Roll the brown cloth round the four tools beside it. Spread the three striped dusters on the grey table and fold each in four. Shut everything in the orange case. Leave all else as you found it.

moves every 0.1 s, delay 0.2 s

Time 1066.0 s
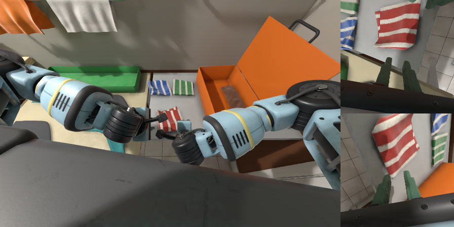C557 R513615306501576565498435576028e583550290 L479606308519589542502543410023e397539305 E509557

L498497501
R500500500
hold
hold
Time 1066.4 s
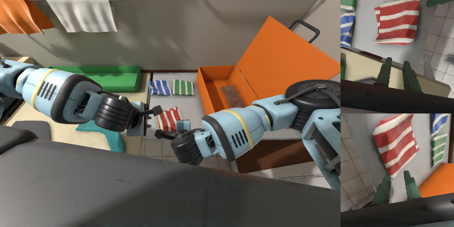C557 R513615306501576565498435576028e583550291 L477604308519590538502539408023e394537303 E509557

R499500500498499500500
R497501501495499500504
R495502502492499500500
R494502502489498500504e500493501
R493503502487498500500
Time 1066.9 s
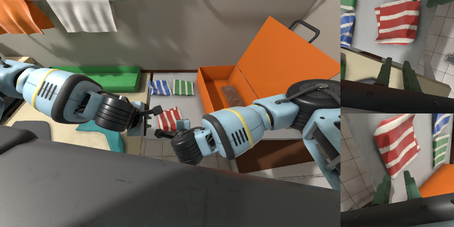C557 R512615306500579561497439579032e583550291 L477604308519590538502539408023e394537303 E509557

R492503503486498500503
R491504502485498500500
R491503502485497500500
R492504501486497500500
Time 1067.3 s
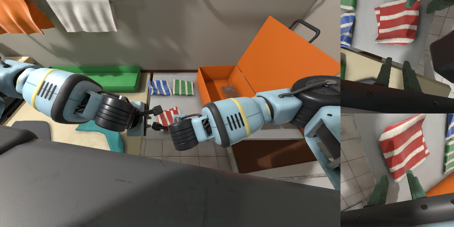C557 R509616307499590544495456589038e583547291 L477604308519590538502539408023e394537303 E509557

R493506502486498500500
R494509502486498499500
R495510502486499499503
R496510502488499500500e493503501
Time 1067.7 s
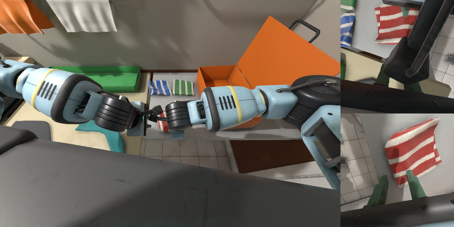C557 R506619308498597524492476597038e580548291 L477604308519590538502539408023e394537303 E509557

R497510501491499500500
R499509501
R500509500498500499500
R500508501
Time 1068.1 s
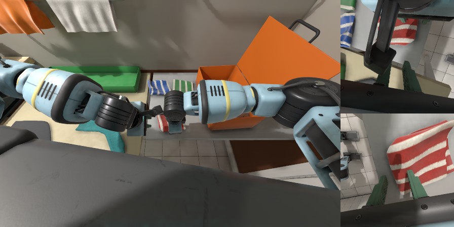C557 R504623309499600509490491599041e578550292 L477604308519590538502539408023e394537303 E509557

R500507500
R500505500
R500504500
R500502500499500500500
